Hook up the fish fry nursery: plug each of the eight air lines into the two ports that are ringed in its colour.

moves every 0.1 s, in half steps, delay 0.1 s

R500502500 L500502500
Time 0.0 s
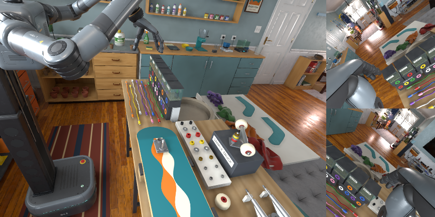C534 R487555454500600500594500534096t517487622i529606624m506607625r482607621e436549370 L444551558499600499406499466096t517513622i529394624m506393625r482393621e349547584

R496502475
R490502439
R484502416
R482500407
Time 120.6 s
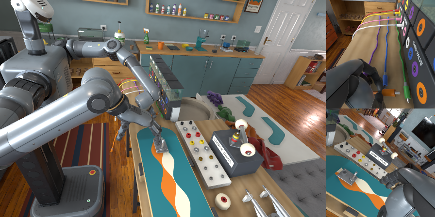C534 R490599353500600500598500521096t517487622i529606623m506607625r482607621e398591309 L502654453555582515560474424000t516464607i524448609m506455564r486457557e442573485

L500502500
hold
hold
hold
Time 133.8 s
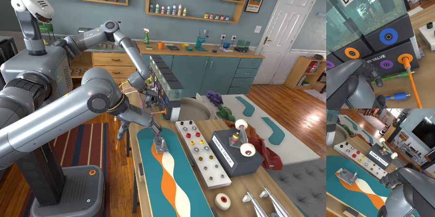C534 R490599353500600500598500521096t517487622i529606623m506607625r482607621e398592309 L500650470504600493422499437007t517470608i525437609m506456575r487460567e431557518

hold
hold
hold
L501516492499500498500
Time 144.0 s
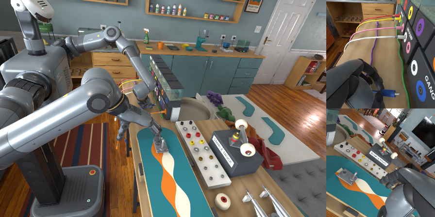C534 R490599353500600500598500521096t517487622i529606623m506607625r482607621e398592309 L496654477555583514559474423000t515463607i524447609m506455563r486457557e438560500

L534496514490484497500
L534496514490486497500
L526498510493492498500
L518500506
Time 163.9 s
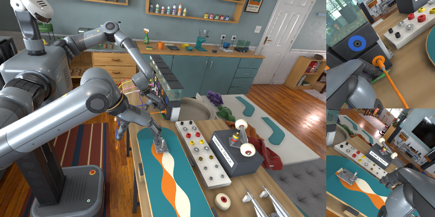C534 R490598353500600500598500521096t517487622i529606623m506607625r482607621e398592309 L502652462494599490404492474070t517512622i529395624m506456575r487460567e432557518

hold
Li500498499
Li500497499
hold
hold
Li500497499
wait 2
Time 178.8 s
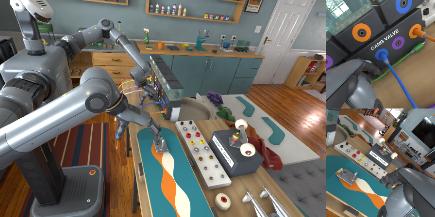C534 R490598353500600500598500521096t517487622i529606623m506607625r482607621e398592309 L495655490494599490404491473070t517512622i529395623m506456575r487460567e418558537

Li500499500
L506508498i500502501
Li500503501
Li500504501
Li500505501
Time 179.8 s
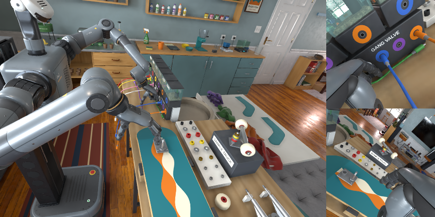C534 R490598353500600500598500521096t517487622i529606623m506607625r482607621e398592309 L496655490494599490404492473068t517512622i528400625m506456575r487460567e419558537

hold
hold
L490510497499502506500
L483508495499502508500i499507502
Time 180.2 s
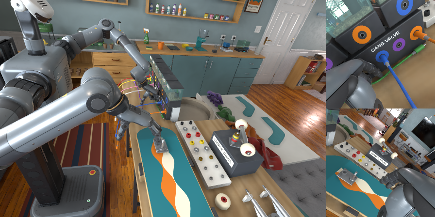C534 R490599353500600500598500521096t517487622i529606623m506607625r482607621e398592309 L496655490494599490404492473067t517512622i528401625m506456575r487460567e419558537

L479506493497500512500i499508502
L477504493496500514500i499509502
L473504491497500515500
L473504491498500514500
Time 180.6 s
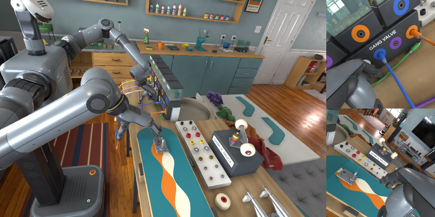C534 R490599353500600500598500521096t517487622i529606623m506607625r482607621e398592309 L493654488490599488404487474067t517513622i528403626m506456575r487460567e417557538

L471506490499500511500
L473508491499500508500
L477510493i500505501
L485510497
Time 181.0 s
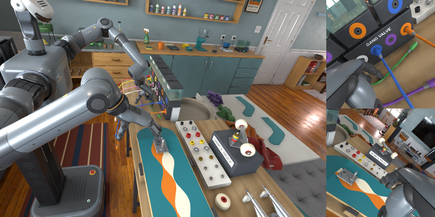C534 R490599353500600500598500521096t517487622i529606623m506607625r482607621e398592309 L487653486484598487405481474066t517513622i528404626m506456575r487460567e416557539

L489510499i500504501
hold
hold
Li500504500
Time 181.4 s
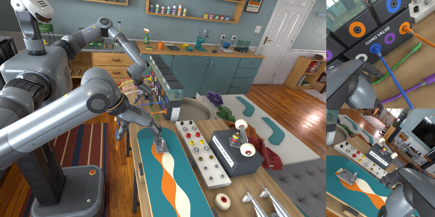C534 R490599353500600500598500521096t517487622i529606623m506607625r482607621e398592309 L486653486484598487405481474067t517513622i528403626m506456575r487460567e416556539

hold
Li500503500
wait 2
Li500505501
hold
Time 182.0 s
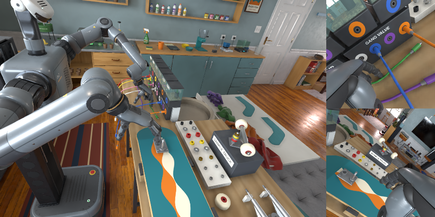C534 R490599353500600500598500521096t517487622i529606623m506607625r482607621e398592309 L486653486484598487405481474067t517513622i528402625m506456575r487460567e416556539

Li500506501
hold
Li499507502
hold
Li499507501
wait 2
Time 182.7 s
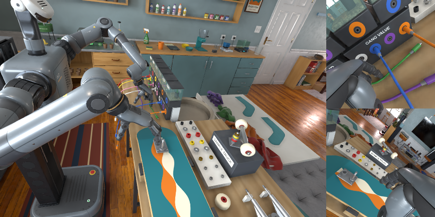C534 R490599353500600500598500521096t517487622i529606623m506607625r482607621e398592309 L486653486484598487405481474066t517513622i528404626m506456575r487460567e416556539

hold
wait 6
L485510497
L475508494
L471508492
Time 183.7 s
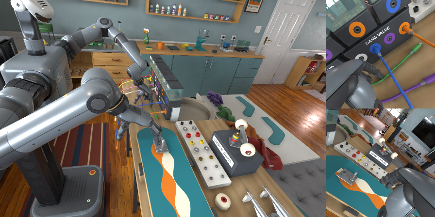C534 R490599353500600500598500521096t517487622i529606623m506607625r482607621e398592309 L485653485484598487405481474066t517513622i528405626m506456575r487460567e415556539

L472508494
L476508496
L481508495e494490499
L485508497
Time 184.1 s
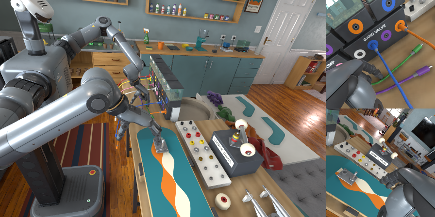C534 R490599353500600500598500521096t517487622i529606623m506607625r482607621e398592309 L480653484484598487405481474065t517513622i528406626m506456575r487460567e414555540

L490504497
L496492501
L501476502i500503501
L503460500i501491499
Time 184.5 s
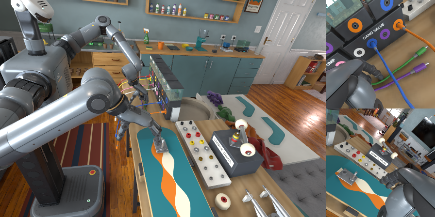C534 R490599353500600500598500521096t517487622i529606623m506607625r482607621e398592309 L478652484483598487406480474064t517513622i528409626m506456575r487460567e413554540

L500454500498500501500i501487498
L499470498i501488497
hold
hold
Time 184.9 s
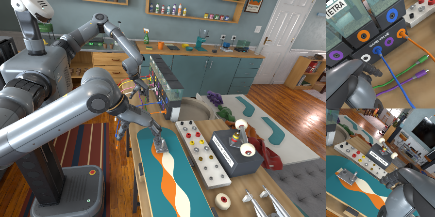C534 R490598353500600500598500521096t517487622i529606623m506607625r482607621e398592309 L478644484482597487406479474069t517513622i529398625m506456575r487460567e409552541

L501504502
hold
hold
hold
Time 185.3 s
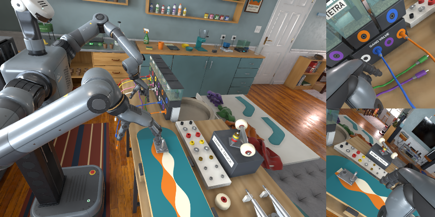C534 R490599353500600500598500521096t517487622i529606623m506607625r482607621e398592309 L479644484482597487406479474069t517512622i529397625m506456575r487460567e409552541

hold
hold
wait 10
L503488490502496499500t500488502i500505501
L505474481503490495500t500484500i499510500
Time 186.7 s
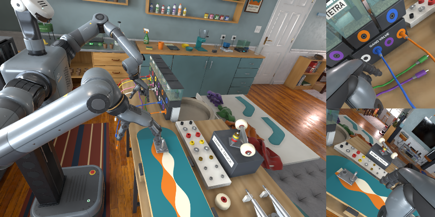C534 R490599353500600500598500521096t517487622i529606623m506607625r482607621e398592309 L479644484482597487406479474069t517512622i529397624m506456575r487460567e409552541

L506468475502488493500t500483496i499510500
L504470473502486493500t500487490i499507499
L506472475503486495500t500487486i500508493e506472475
L507472477503488495500t500489489i499511487e507472474
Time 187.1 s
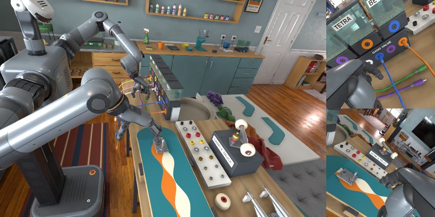C534 R490599353500600500598500521096t517487622i529606623m506607625r482607621e398592309 L480637479487598487408483466044t517493619i528409625m506456575r487460567e411548538

L510478477503488495500t500490494i500511485
L511486476502488493500t500491498i500509490
L516498475502488493500t500488499i499510496
L520504474503486495500i499510499
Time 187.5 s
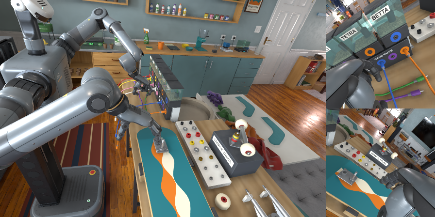C534 R490599353500600500598500521096t517487622i529606623m506607625r482607621e398592309 L482632475492599488410488458025t517481608i527422611m506456575r487460567e413543532

L523510474503486495500t500495500i499509500
L523516474502488493500t500503499i500501499m500500499r500500499
L523520474502488493500t500507500i500502500m500500501r500499500
L523520474502488493500t500502500i500504500m500500501r500499500
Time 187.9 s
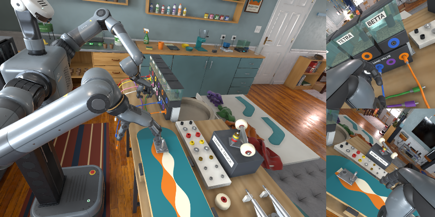C534 R490599353500600500598500521096t517487622i529606623m506607625r482607621e398592309 L486633469497599490415493449010t517471608i526433609m506456575r487460567e420543524

L520522477503490495500t500498500r500500501
L518526481502490496500t500496500
L514530486500492497500t500499500m500500499
L510534490500494497500t500495499i499505498m500500498r500500498
